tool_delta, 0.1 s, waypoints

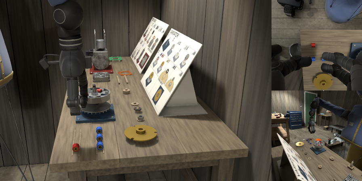R -165 331 762, 2 100 3, -8 -2 100, 22, tips 0 -23 158, 15 22 160, -15 21 160. Base. Camera 456, 0 34 94, 100 0 0

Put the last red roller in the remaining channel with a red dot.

R505478562503501506501t500500500i500500500m500500500 B500500500
